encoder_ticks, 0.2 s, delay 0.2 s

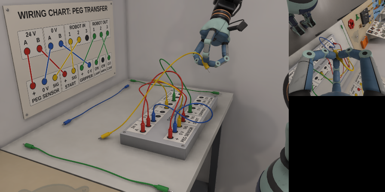R joints 58 6 116 34 89 -97, 238 -168 242, 13 66 -74, 88 26 39, 9, tips 0 -12 131, 12 6 132, -12 5 132. Torso joints 255. Base. Camera 139 612 436, 33 -87 -36, -94 -35 -1
2714,2122,3370,2432,3061,948,9,0,-12,131,12,6,132,-12,5,132,255,0,0,2048

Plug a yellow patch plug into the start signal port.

2880,2188,3419,2574,2939,520,0,0,-12,132,2,4,125,-2,3,125,255,0,0,2048
